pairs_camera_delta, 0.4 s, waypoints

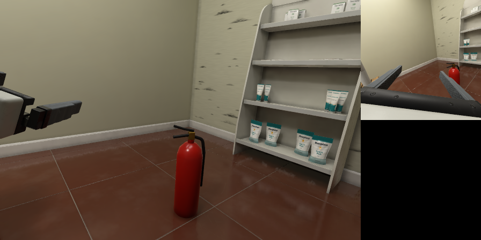R -261 -49 358, -9 -17 98, 92 36 14, 128. Camera 710, 6 -97 -23

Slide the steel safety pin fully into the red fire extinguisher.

position x=+7 y=+0 z=+16 rotation rx=-2.6 ry=+0.6 rz=-1.1
